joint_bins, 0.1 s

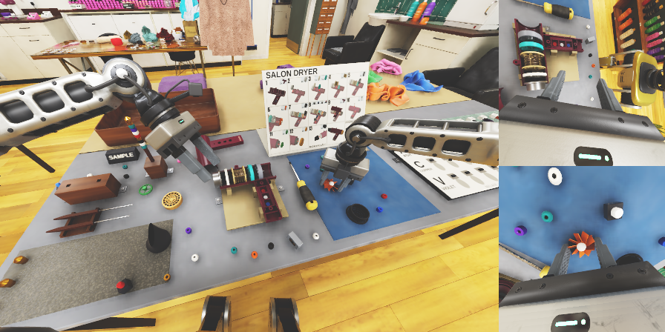R joints 88 51 -109 96 -94 70 72, 453 -258 14, 0 0 -100, -43 -90 0, 46. L joints 80 52 -77 109 -58 75 -34, 366 95 182, -27 -60 -75, -95 6 29, 60. Torso joints 382. Base. Head 1 47. Camera 120 2 452, 68 2 -73, 2 -100 0

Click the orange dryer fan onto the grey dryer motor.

131 130 132 131 134 133 127 89 127 122 129 124 129 125 129 138 128 128 128 128 128 128
